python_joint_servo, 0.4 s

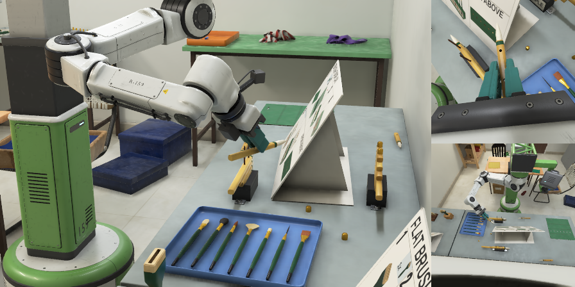R joints 123 81 -101 107 -60 72 -82, 564 -272 968, 35 57 -74, 85 -53 0, 13. Torso joints 409. Base. Camera 762 -1464 1373, -23 92 -32, 97 24 -1
arm.servo_j([2.145, 1.420, -1.768, 1.863, -1.041, 1.265, -1.438])
arm.gripper.move(0.013)
torso.move(0.409)
base.move(0.000, 0.000, 0.000)

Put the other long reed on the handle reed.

arm.servo_j([2.137, 1.423, -1.780, 1.880, -1.019, 1.450, -1.657])
arm.gripper.move(0.000)
